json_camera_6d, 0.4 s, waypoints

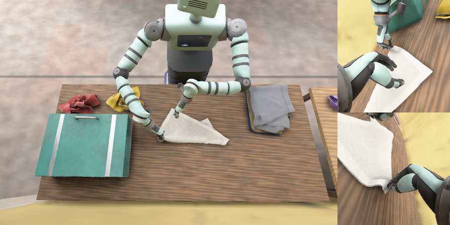R -56 144 1103, 1 56 83, 89 37 -26, 0, tips 11 37 104, 17 36 103, 2 47 106. L 62 -2 1113, 2 36 93, 55 -78 29, 36, tips 13 -15 105, 17 -63 105, 3 -63 105. Base. Camera 1135, -1 -33 -94
{"right": {"position": [-0.056, 0.144, 1.103], "rotation": [0.455, -0.742, 0.493, 0.890, 0.372, -0.263], "gripper": 0.000, "thumb": [0.011, 0.037, 0.104], "index": [0.017, 0.036, 0.103], "middle": [0.002, 0.047, 0.106]}, "left": {"position": [0.062, -0.002, 1.113], "rotation": [-0.833, -0.512, 0.212, 0.554, -0.781, 0.289], "gripper": 0.036, "thumb": [0.013, -0.015, 0.105], "index": [0.017, -0.063, 0.105], "middle": [0.003, -0.063, 0.105]}, "base": [0.000, 0.000, 0.000]}

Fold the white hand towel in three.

{"right": {"position": [-0.056, 0.144, 1.103], "rotation": [0.454, -0.742, 0.493, 0.891, 0.372, -0.262], "gripper": 0.000, "thumb": [0.017, 0.070, 0.084], "index": [0.015, 0.020, 0.094], "middle": [0.004, 0.032, 0.098]}, "left": {"position": [0.018, -0.017, 1.150], "rotation": [-0.850, -0.492, 0.188, 0.526, -0.804, 0.275], "gripper": 0.036, "thumb": [0.013, -0.015, 0.105], "index": [0.017, -0.063, 0.105], "middle": [0.004, -0.063, 0.106]}, "base": [0.000, 0.000, 0.000]}
